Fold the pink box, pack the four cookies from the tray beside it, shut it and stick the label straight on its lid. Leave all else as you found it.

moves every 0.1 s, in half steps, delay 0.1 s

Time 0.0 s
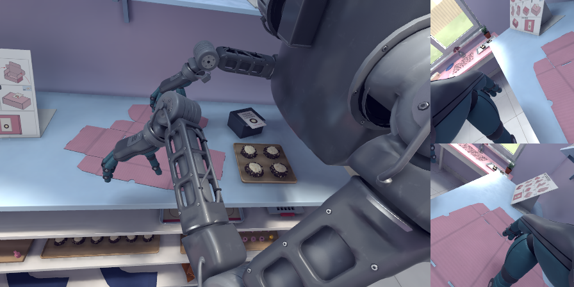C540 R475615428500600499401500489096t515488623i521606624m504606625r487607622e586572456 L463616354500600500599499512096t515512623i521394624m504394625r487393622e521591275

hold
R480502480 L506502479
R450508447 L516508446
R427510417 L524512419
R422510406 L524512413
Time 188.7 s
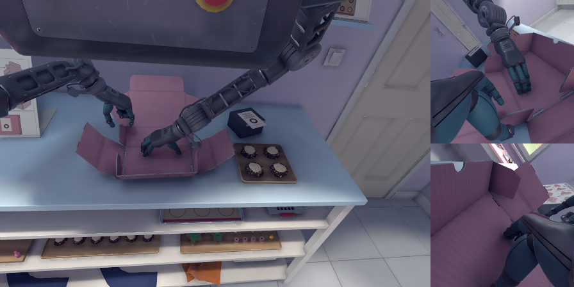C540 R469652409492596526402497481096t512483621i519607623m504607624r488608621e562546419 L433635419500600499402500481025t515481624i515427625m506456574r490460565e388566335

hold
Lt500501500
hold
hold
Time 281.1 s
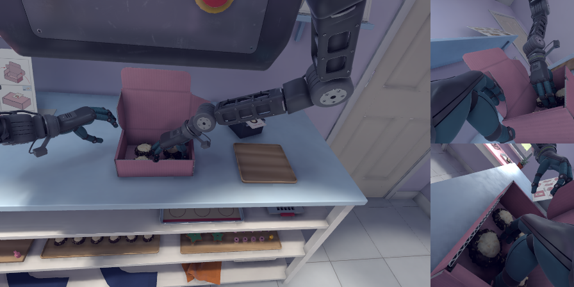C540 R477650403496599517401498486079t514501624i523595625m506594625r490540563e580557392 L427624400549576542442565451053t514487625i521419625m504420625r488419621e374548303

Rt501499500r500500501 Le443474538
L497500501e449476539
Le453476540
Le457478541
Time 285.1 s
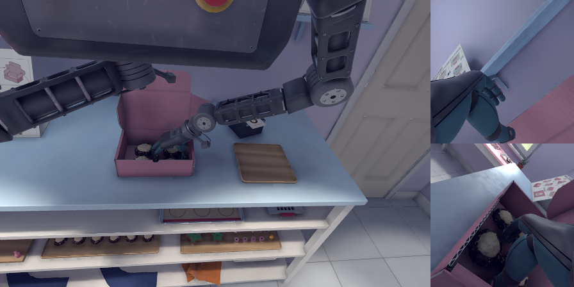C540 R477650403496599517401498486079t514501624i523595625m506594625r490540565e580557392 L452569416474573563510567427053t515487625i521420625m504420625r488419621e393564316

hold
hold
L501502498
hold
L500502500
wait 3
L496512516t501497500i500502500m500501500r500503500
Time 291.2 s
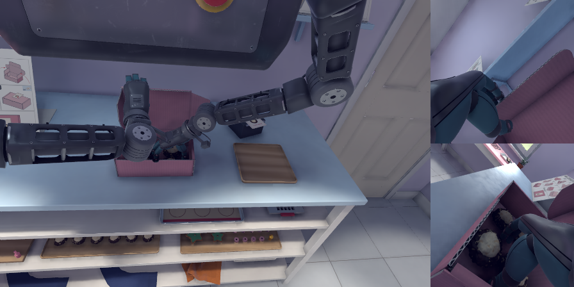C540 R477650403496599517401498486079t514501624i523595625m506594625r490540565e580557392 L453592412471543586506590457029t515475624i521430625m504431625r488431622e392565320

Li500501500
hold
R506514500 L501500498t500503500i500498500m500498500r500497500
R506484500 L501500485505506498500
R507444498501500496500 L503498469511514498500t500505500i500495500m500495500r500495500
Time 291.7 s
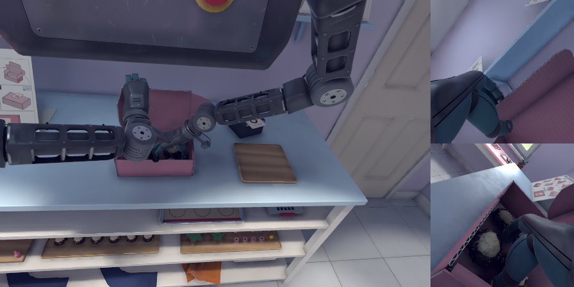C540 R478650404496599517401499486080t514501624i523596625m506594625r490540565e580556392 L453592412471543586506590457032t515476624i521430625m503430625r488429622e391565320

R505410491509500505500 L498498459515520499500t500504500
R517402483514498514500t501502500i500496500m500497500r500500501 L495502457513526500500t500505501i500496500m501496500r500496500
R544410474516500525500t501507501i500495501 L486508458503538503500i500497500m501497500r500497500e420462508
R570418473514502535500t500503500i500496500m500497500r500500501 L477512459491550507500t500504500i500496500m500496500r500496500e394442514
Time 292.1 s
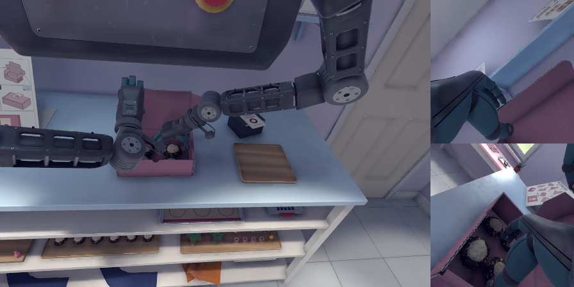C540 R480633402491597523401494485077t515501624i524593625m506593625r490540565e593549386 L453592404486535592501593464042t515482624i521425626m504425625r488424622e380560320

R599436482507508539500t500508500i500495500m500496500 L465518461483558511500t500503500i500496500m500496500r500496500e379420521
R615454496500512539500t500500499i500498500 L463522462477564510500t500503500
R624468512494516538500t500508500i500496500m500494500r500500499 L461522468472564511500t500504500i500497500m500497500r500497500
R620476522488518538500t500501500i500497500m500497500r500500501 L463520469470562512500t500504500i500496500m500497500r500496500
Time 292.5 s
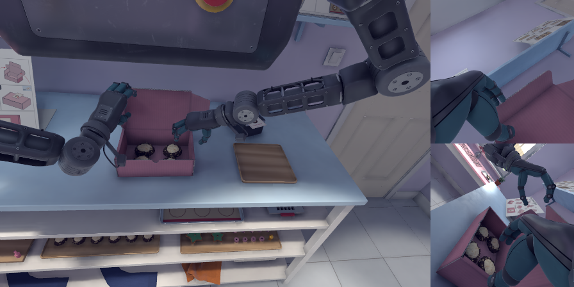C540 R499620399468591527405469492067t515507624i524589625m506589625r490540566e611530375 L448596396521547586478588457050t515485625i521421626m504421625r488420622e357542325

R602490553487520536500t500507500i500496500m500497500r500500499 L466522470469560514500t500504500i500496500m500496500
R574506588487520534500t500501500i500497500m500497500r500500501 L469522475470558518500t500504500i500496500m500496500r500496500
R543520612486518531500t500506500i500497500m500496500r500500499 L477528483470554523500t500504500i500496500m500496500r500496500
R526528619484516526500t500501500i500497500r500500501 L489534489470552529500t500504500i500496500m500496500r500496500
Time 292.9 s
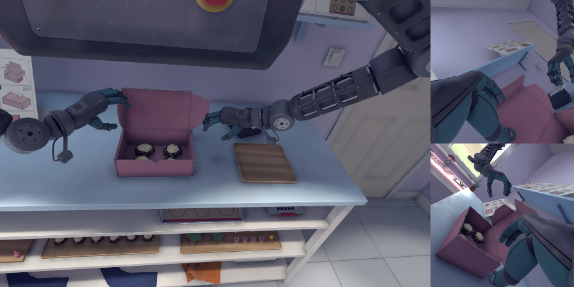C540 R516619412450583525415447508057t515512625i524584625m506584625r490540566e613525377 L442601389545567559450574454059t515490625i521416626m504416625r488416622e344524331

R518532622483514523500t500507499i500496500m500497499r500500499 L507544503473548537500t500504500i500496500m500496500r500496500
R514532616481510521500t500499500i500498500m500498500r500500501 L525554520481546544500t500505500i500496500m500495500r500496500
R509522578488506515500 L543564533489544551500t500505500i500496500m500495500r500495500
R504508534 L552570543496540556500t500505500i500495500m500495500r500495500
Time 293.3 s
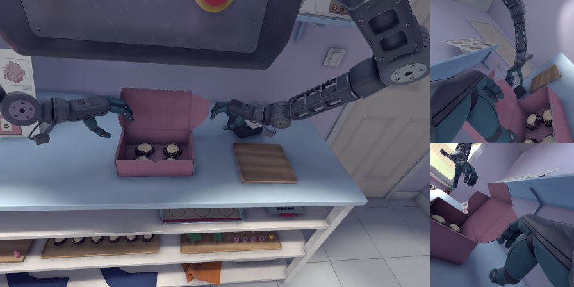C540 R519625435439577519426436521050t515516624i524581625m506581625r490540566e605535384 L444611389539586533419549466070t515495625i521411626m504411625r488411622e344526339

Rt500498500 L555576542500534556500t500504500i500496500
L551582541504528553500t500503500i500497500m500497500r500497500
L535590537508516546500
L520594531510502536500t500501500i500499500
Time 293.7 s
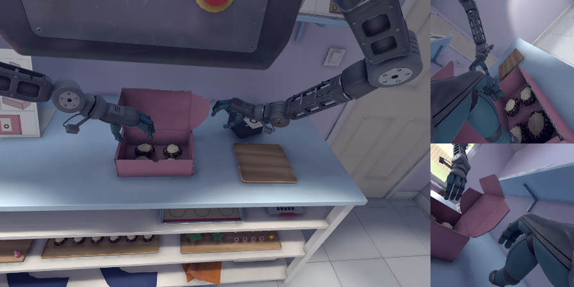C540 R520626437438576519427435522053t515513624i524581625m506581625r490540566e605535384 L454628398511595528402515488079t515500625i521406626m504406626r488406622e357545346

L509592522508496524500
L503582520503496514500
L501562513
L500542504
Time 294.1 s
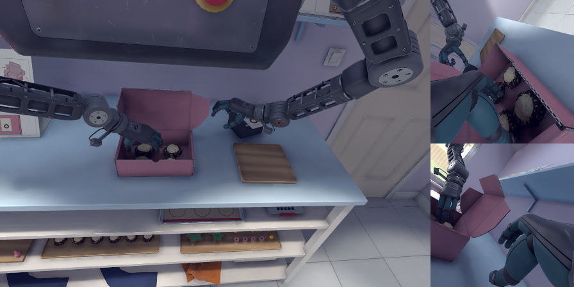C540 R520626437438576519427436522053t515513624i524581625m506581625r490540566e605535384 L455645403496595532401500487080t515501625i521406626m504405625r487405622e367555346

L500530500
L500526500
L501518498499500502500
Li501498500
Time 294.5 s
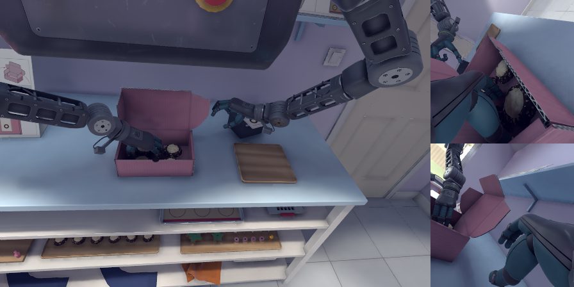C540 R519626437438576519427435522053t515513624i524581625m506581625r490540566e605535384 L455650403497594533401502487080t515501625i520407626m504405625r487405622e369556347

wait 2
Lt501501500i503497500
hold
Li503496500
R504500500 Li503496500
Li504496500
Lt501501499i504496499
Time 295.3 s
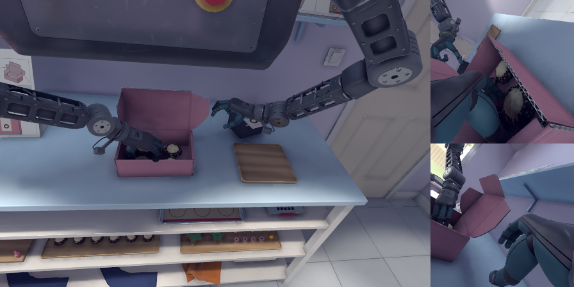C540 R520626437438576519427435522053t515513624i524581625m506581625r490540566e605535384 L455650403498595533401502487080t515501625i520407626m504405625r487405622e368556347

hold
L498516499i504495499
R500498500
R482496502
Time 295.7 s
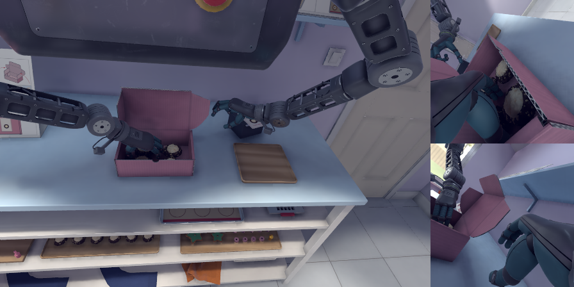C540 R520626437438576519427435522053t515513624i524581625m506581625r490540566e605535384 L455650403498595533401502487081t515501624i521406625m504405625r487405622e368556347

R460494504
R445494503
R448496495 Lt500500501i504495500
R465496480
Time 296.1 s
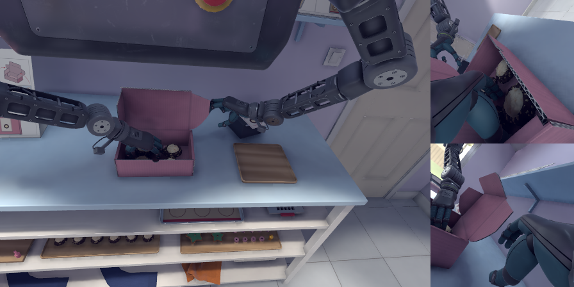C540 R512625437438576519427435522053t515513624i524581625m506581625r490540566e603538385 L455650403498595533401502487081t515502624i521406625m504405625r487405622e368556347

R484496464
R505494453 Li503495500
R513494447
R515496444
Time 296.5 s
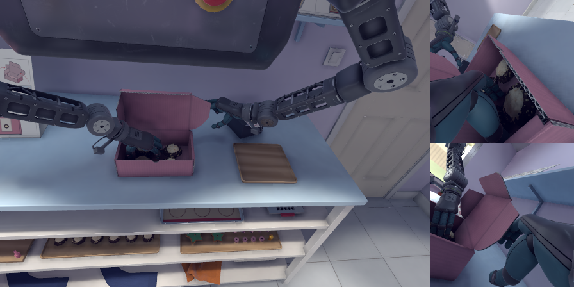C540 R508624430438576519427435522053t515513624i524581625m506581625r490540566e605537381 L455650403498595533401502487081t515501625i521406626m504405625r487405622e368555347

R512498440 Li502496500
R505502440500504500500 Lt500496501i500501500m500501500
R498504442500508500500 Lt501491501i500504500m500503500
R485504443500512500500 Lt501485501i500507500m500504500
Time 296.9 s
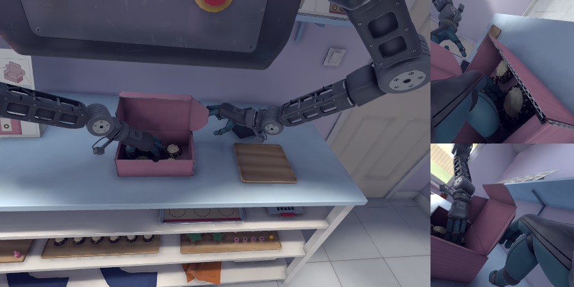C540 R510623419439577520427436524053t515513624i523581625m506581625r490540566e608535375 L455650403498594533401503487081t514501625i520406626m504406625r487405622e368555347

R470500448500516500500 Lt502484501i501507501m500504500
R457498456500518500500 Lt502489501m500501500
R451496466500518500500 Lt502496500i501503501m500499500
R446494480500518500500i502501500 Lt502501500i501501500m500498500
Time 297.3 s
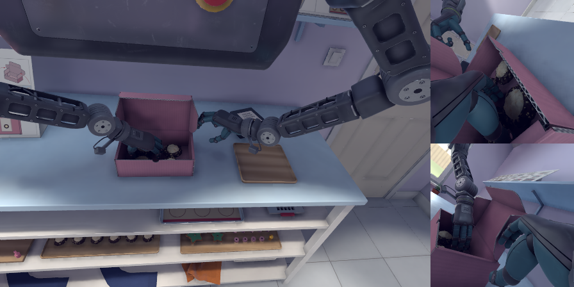C540 R504623410442577527431436532053t515513624i523580625m506581625r490540566e606539364 L456650403497595533401502487069t513492626i520408626m504410625r487405622e369556347

R442494489500520500500 Lt502503500i501500500m500498500
R442496502500522500500e457544439 Lt502504500i501499500m500498500
R444498513500522500500e449546438 Lt502505500m500498500
R448498525502522501500i499501500e440546437 Lt503505499i502498500
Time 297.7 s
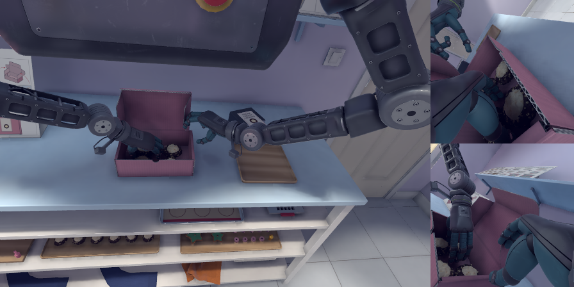C540 R493622409446577535436436542052t515513624i525581625m506580625r490540566e598548351 L456650403497595533401502487071t512493625i519409626m504407625r487405622e369556347

R453502529500524500500i499500500e432546436 Lt503505499
R462504537501520498500m501502500e437540457
R471506543501514498500e449532483 Lt502503500
R485504535m501503500e469520497
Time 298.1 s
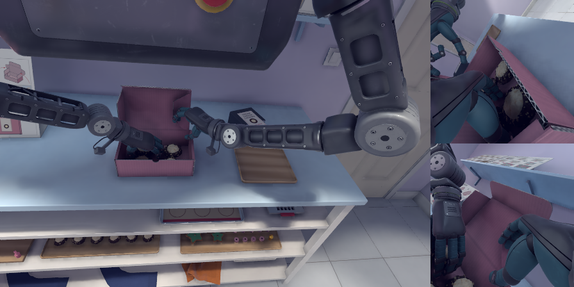C540 R484623416452577542442436551052t515513624i524581625m506579625r490540566e586556343 L456650403498595533401502487076t513497625i519407625m504406625r487405622e369556347

R494502515 Lm500499500
R509498488500498500500m500504501 Li501499500
R516494470500494500500
R527496463500488500500
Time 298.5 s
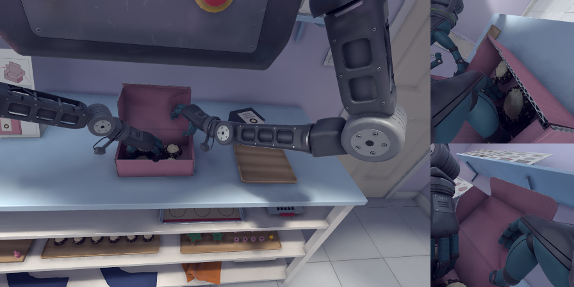C540 R483623417452576543443436551053t515513624i524581625m507581625r490540566e587555342 L455650403497595533401502487077t513498625i519407625m504405625r487405622e369556347

R532498467500484500500 Lt502502500
R536498473500482500500m499501500
R536498477500482500500
R538500484500484500500 Li502498500
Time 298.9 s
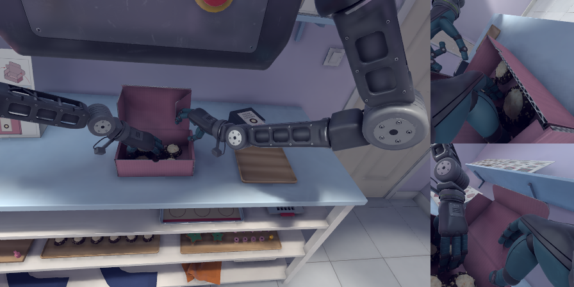C540 R490622410448576538438436544054t515513624i524581625m506582626r490540566e597549350 L456650403497595533401502487077t513498625i519407625m504405625r487405622e369556347

R538502491500486500500m500499500
R534504496500488500500m500499500
R530504499498488499500
R529504502498488499500m500499500
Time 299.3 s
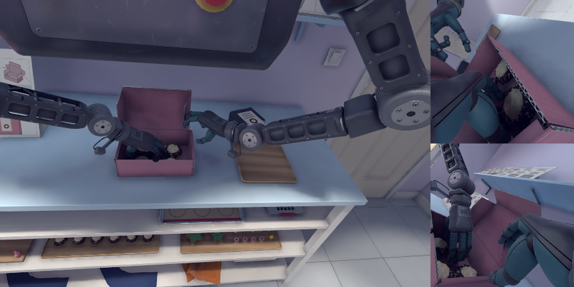C540 R497622408444576533434435538053t515513624i524581625m506582626r490540566e603543358 L456650403497595533401502487077t513499625i519407625m504405625r487405622e369556347

R532502506500488500500
R531502508500490500500
R529504509500490500500
R519502507
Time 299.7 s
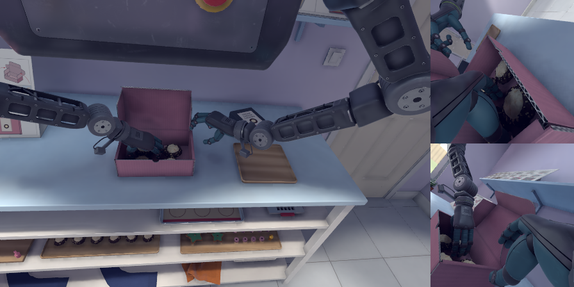C540 R503623409442577528431436533053t515513624i524581625m506581626r490540566e607539365 L456650403497595533401502487077t514499625i519407625m504405625r487405622e369556347

hold
R503500499
hold
hold
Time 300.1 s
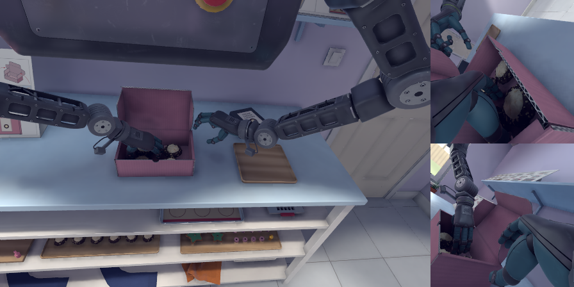C540 R504623410441577527430436532053t515513624i524581625m506581626r490540566e607538366 L456650403497595533401502487077t514499625i520407625m504405625r487405622e369556347

R526480510499496502500t500499500i500501500m500501500 L495478496
R545456521500492504500t500497500i500503500m500503500 L495440490499498504500
R533434536501484509500 L502410477501496496500
R497424542501478515500t500495500i500505500m500505500 L493404461501492492500t500501500i500502501r500501500
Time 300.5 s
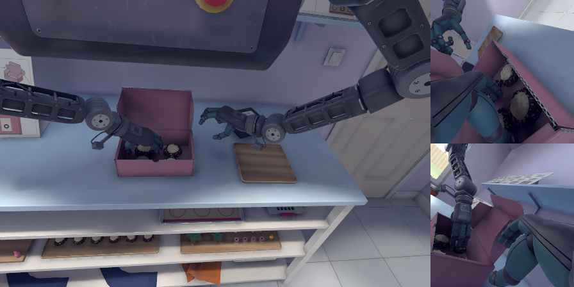C540 R510616413438575524431434528057t515511624i524583625m506583626r490540566e612530371 L455640401497595532401502486080t515500625i521405625m504405625r487405622e364553344

R477418545502474518500 L477408447500488487500t500496501i500504501m500501500
R474420546502472518500t500495500i500505500m500505500 L461412445496480483500t500498500i500502500m500502500r500502500
R473422543500472517500 L431432455488472481500t500492500i500504500
R468430539500476517500t500497500 L402450470479466481500t500500499i500501500m500503500r500503500
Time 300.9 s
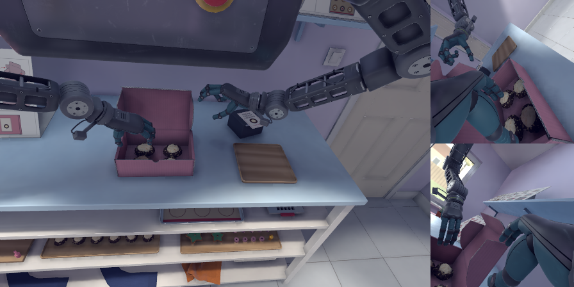C540 R505599422426566511435425515068t515506624i524588625m506589626r490540566e612525381 L448623391503596529405511472074t515496625i521409626m504407625r488407622e354540330

R458454527500484511500 L385462482475462482500t500496500i500504500m500503500
R447480510500490506500 L385464489473460481500t500486500i500510500m500507500r500504500
R441498497 L397462517471458481500t500497500i500501500m500501500
R445506494 L418458553471456481500t500487499i500506500m500505500r500504500
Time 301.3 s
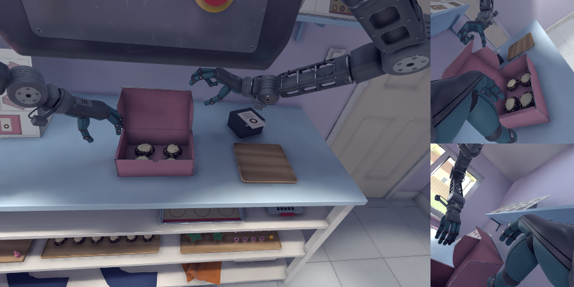C540 R495593424422562505438422509070t515504624i524589625m506589626r490540566e609529386 L426615388509599512418514445058t515487625i521416626m504412626r488411622e343518328

R465506495 L455460590475458482500t500506500i500498500m500502500
L488466606478464483500t500503500i500501500m500504500r500504500
L509468617480468484500
L517468613482472487500t500502500i500499500m500500499r500503500
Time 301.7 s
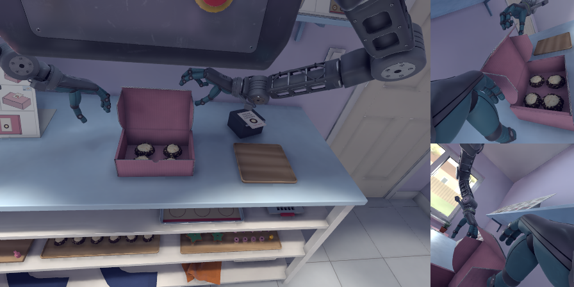C540 R491594424422562505438422509070t515504625i524589625m506589626r490540566e607532386 L421608408520598499437512423060t515490625i521416626m504415626r488415622e342518336

L530474590485478490500t500494499i500503499m500501499
L548482565490484492500t500499499i500501499m500502500
L563492532495490496500t500491499i500505499m500504500
L563498513t500503500i500499500m500501500
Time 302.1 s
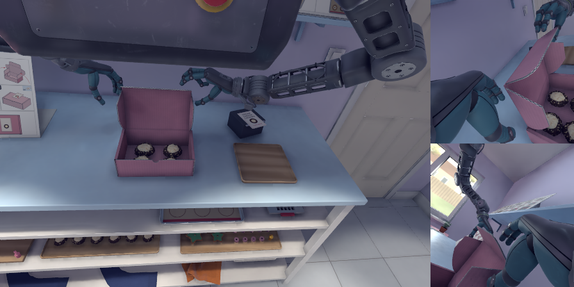C540 R491594424422562505438422509070t515504625i524589625m506589626r490540566e607532386 L430604422526596494448509415054t515487624i521418625m504417625r488416622e347531342

L544500502
L517500500
Lt500502500
hold
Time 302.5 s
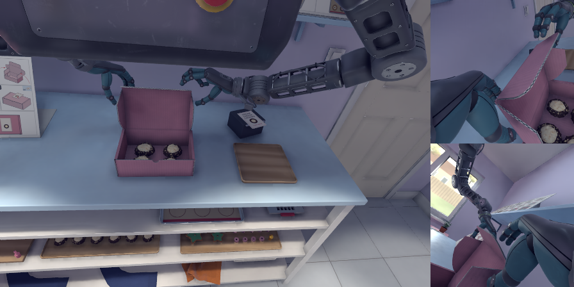C540 R491594424422562505438422509070t515504625i524589625m506589626r490540566e607532386 L435604422525597494448509415057t515489624i521417625m504417625r488416622e350536343

hold
hold
hold
R497502501
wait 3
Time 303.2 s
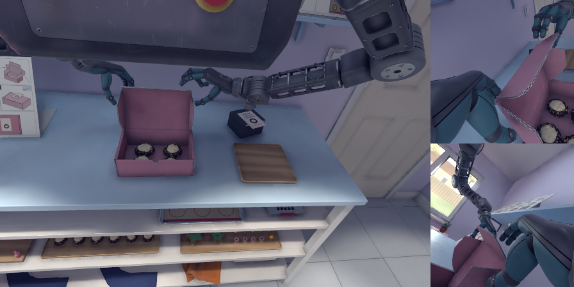C540 R490594424422562505438422509070t515504625i524589625m506589626r490540566e607533386 L435604422525597494448509415058t515489624i521417625m504417625r488416622e350536343

R500502496500502500500 L503500497501494498500t500499500i500501500r500502500
R498504493500504500500t500508500i500496500m500496499r500500499 L507500494501488498500t500493500i500504500m500502500r500504500
R499506491497504501500t500504500i500495500m500495500 L509502493501484498500t500496500m500504500
R499504491499504502500t500504500i500495500m500495500 L509500493503484499500t500490499i500506500m500503500r500504500
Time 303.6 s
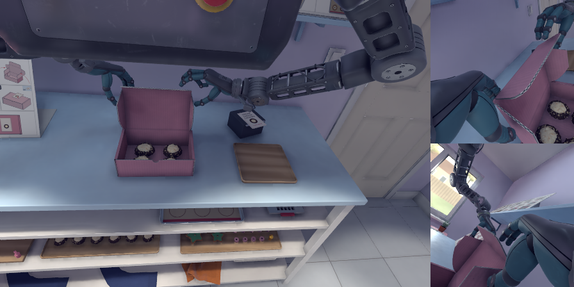C540 R490594423422562506439422511062t515509625i524586625m506586625r490540566e607533385 L437604421527596496454509412051t515485624i521420625m504419625r488420622e351537340

R499506491t500504500i500495500m500495500 L508500490503480499500t500499500i500502500m500503500
R499506487500502504500t500509500i500496500 L509502482503478499500t500493499i500504500
R497506484501498509500t501522497i499490499m500490498r500500497 L508504479503482499500t501487498i500508499m500504500
R498508478502494511500t501514498i499494499m500495499 L507504477504488500500r500505500
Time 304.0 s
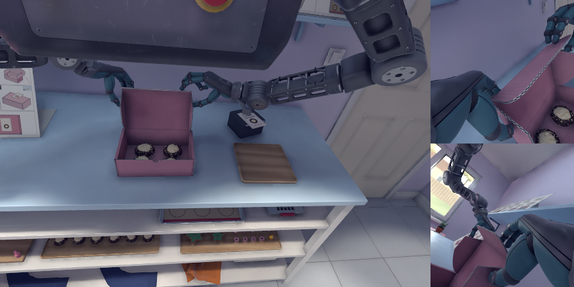C540 R490595421420559507442420512047t515517624i524580625m506580625r490540565e606535383 L438604419528596502466511407039t514478623i521425625m504422625r488422622e354541332

R499510474502486511500t501506499i500493500m500495500r500500497 L505504476505492498500t501505501i500498500m500501500r500501500
R501514468503478510500t500498501i500496500 L505506474505494498500t500511502m500500501r500501500
R501514468503474508500i500499500m501500500r500500501 L504506474504496500500t501512502i500496501
R501514468503472508500i500502500m500500499 L505506474504496500500t500504500
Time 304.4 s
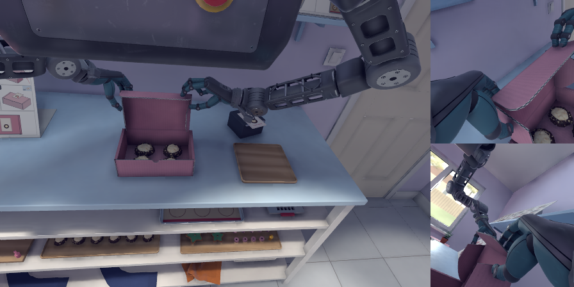C540 R490597414415553497447415502037t515523624i523576625m506575625r490540562e604537385 L439605414528596507471515406045t515483625i521424625m504423626r488424622e356542325

R502514467502472505500i500502500 L505508474503496497500t500499500i500500501m500501500
R502514467503472503500t500501500 L504510474503498497500i500501500
R501514468504470501500 L503512475t501498500
R501516470504470500500 L502512477504502500500
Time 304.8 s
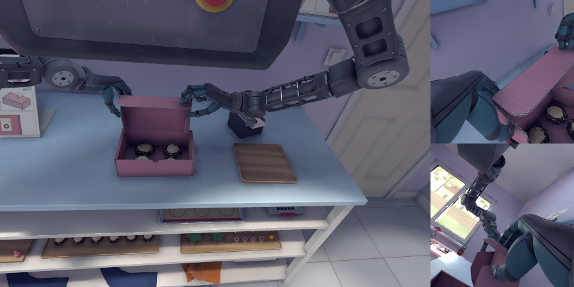C540 R491600407416551482450414490039t515523624i523578625m506576624r490540563e601539389 L440607409530595509473518405044t514483625i521424626m504424626r488424622e358541319

R501518470508472497500m500499501 L504512478
R501520468509476493500t500500499m500499501 L503514475503504499500t501500500m500499500r500499500
R502520471512480492500i500499500 L502516477503504499500
R502522473512482490500t500499499 L500516478503506499500t501501500i500499500
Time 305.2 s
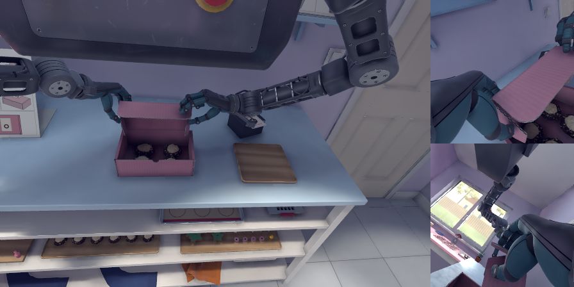C540 R491604401422555471450417476039t515523623i523578625m506576625r490540563e599540392 L441609405531595511470520407044t515482625i521423626m504424626r488423622e359540315

R502524471512484490500 L500518478503504499500t500501500
R504522474512486490500 L499518480503504499500
R502514484509492493500 L500512487503504499500
Rt500500501m500500499
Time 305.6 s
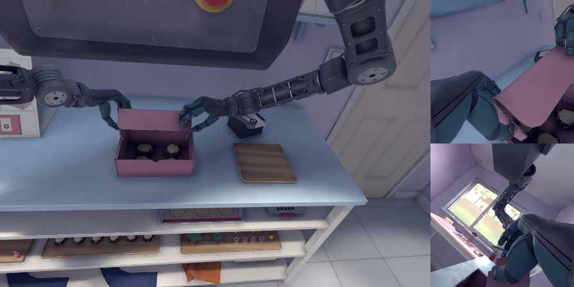C540 R492608396428562469448422465039t515522623i523577625m506576625r490540563e598539394 L441612401532594512468523408046t515483625i521421626m504423626r488423622e359539313

Li500502500
hold
Li500503500
R501502498m500499500 L501500498t500503500i500500499m500497500r500496500
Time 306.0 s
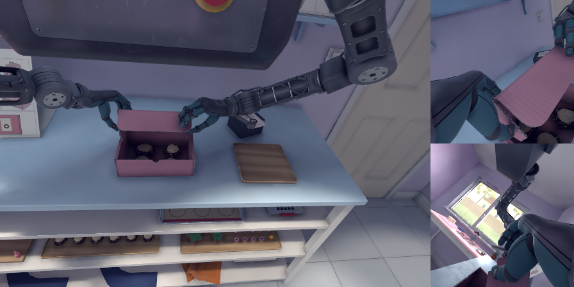C540 R492608396429563469447423464040t515522624i523577625m506577624r490540563e598539394 L441612401532594512467523408046t515483625i521421626m504423626r488423622e359539313

R501504498503500499500 L500496500493502506500
R501506496 L499490502486506514500t500504500i500498500m500496500r500496500
R501506496503500497500 L500482506482508519500t500504500i500497500m500496500r500496500
R500508494505500498500 L499482504480510520500t500504500i500496501m500496500
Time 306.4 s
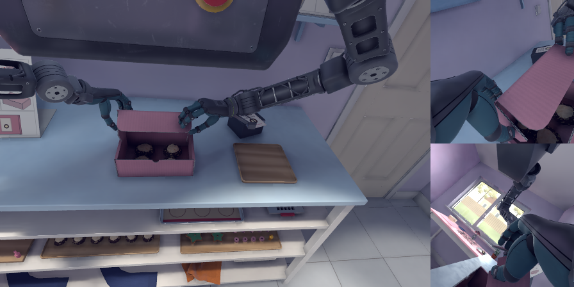C540 R492609395429564470447424463040t515522624i523577625m506577624r490540563e599539393 L440611401525597504463513408053t515487625i521419625m504419626r488418622e356539319

R500508494506498496500m500498500 L500484500480508518500t500505500i500495500m500495500r500495500
R500506494506498496500i500501500r500500501 L500486500483506517500i500496500
R500506496504500495500 L504488495485502516500t500505500i500495500m500495500r500495500
R500508494503500497500 L503490493487498517500i500496500
